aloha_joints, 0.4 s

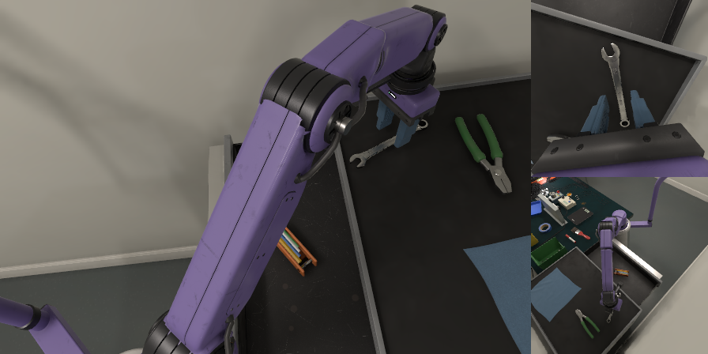R joints 20 -22 46 69 0 65 21, 608 -32 1001, 0 0 -100, 34 94 0, 40. Camera 180 -183 1553, 32 42 -85, 65 -75 -12
[0.355, -0.384, 0.798, 1.203, -0.002, 1.140, 0.375, 0.42]

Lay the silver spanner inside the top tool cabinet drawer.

[0.358, -0.394, 0.822, 1.260, -0.001, 1.058, 0.399, 0.42]
